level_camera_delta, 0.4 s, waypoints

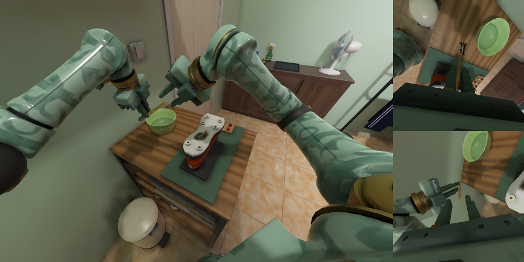R -82 193 351, -70 63 34, 68 73 4, 32. L -181 272 395, 11 97 23, 22 -25 94, 11. Base. Head -26 43. Camera 553, 0 68 74, 100 0 0

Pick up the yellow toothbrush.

R434563531500500499500 L500500500500500500489 B500500500
